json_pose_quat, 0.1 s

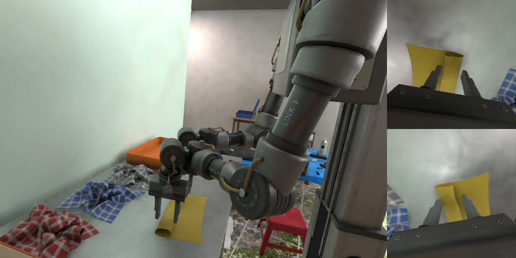R 419 -51 44, 2 0 -100, -100 -8 -2, 48. L 405 135 45, 2 -1 -100, 100 8 2, 48. Base. Camera 201 670 452, 25 -94 -21, -96 -27 8
{"right": {"position": [0.419, -0.051, 0.044], "rotation": [0.006, -0.734, 0.679, -0.008], "gripper": 0.048}, "left": {"position": [0.405, 0.135, 0.045], "rotation": [0.010, 0.678, 0.735, 0.005], "gripper": 0.048}, "base": [0.000, 0.000, 0.000]}

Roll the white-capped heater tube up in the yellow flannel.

{"right": {"position": [0.425, -0.050, 0.044], "rotation": [0.001, -0.734, 0.679, -0.003], "gripper": 0.054}, "left": {"position": [0.412, 0.135, 0.046], "rotation": [0.002, 0.678, 0.735, 0.000], "gripper": 0.054}}
